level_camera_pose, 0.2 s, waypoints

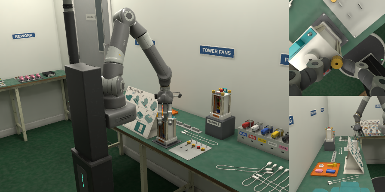R 105 683 1680, 1 100 0, -10 0 -99, 22, tips 0 -24 176, 30 118 163, 0 21 178, -30 114 166. Base. Camera 881, -1 31 95, 100 4 0
R526671670501600500490500401022t500500500i500500500m500500500r500500500 B500500500

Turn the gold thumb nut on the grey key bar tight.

R526671670500600500453500412004t500506498i500503497m500491497r500506494 B499500500
